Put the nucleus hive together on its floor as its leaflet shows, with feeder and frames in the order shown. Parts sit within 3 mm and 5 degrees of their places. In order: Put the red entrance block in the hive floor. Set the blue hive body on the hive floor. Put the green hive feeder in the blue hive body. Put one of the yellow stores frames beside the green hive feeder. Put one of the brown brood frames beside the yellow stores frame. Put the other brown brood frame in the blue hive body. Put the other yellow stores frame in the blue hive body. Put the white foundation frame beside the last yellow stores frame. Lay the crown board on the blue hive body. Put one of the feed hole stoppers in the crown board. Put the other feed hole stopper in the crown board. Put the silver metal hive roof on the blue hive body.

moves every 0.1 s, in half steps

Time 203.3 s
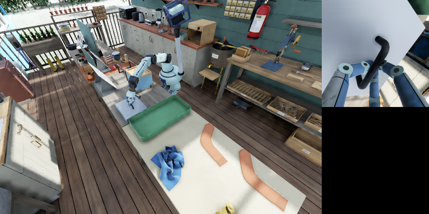C544 R411725496470590470426458448000t500489645i504500646m494500645e467655593

R500472506
R501448510
R503422516
R505406522503500501500
R505396530
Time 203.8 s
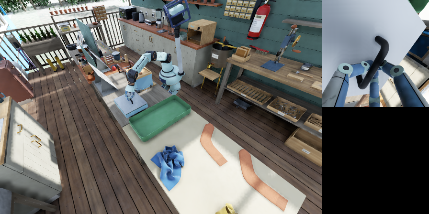C544 R411707499469590470426457447000t500489645i504499646m494500645e468647596

R506396538
R506400544
R504398547
R505400549
R508404550
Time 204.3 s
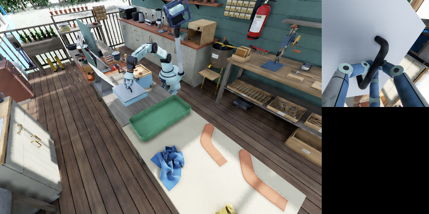C544 R412681511469590470427457447000t500489645i504499646m494500645e471630607

R509412560
R508424571
R509444587
R511462599
R513478605
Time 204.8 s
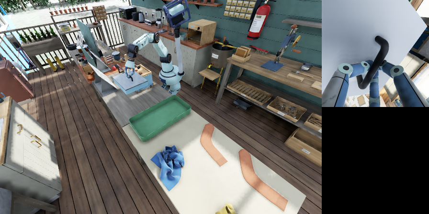C544 R415666533469590470427457447000t500489645i504499646m494500645e476612626

R513488605
R513494605
R513494605
R513492605
R511492606502502499500
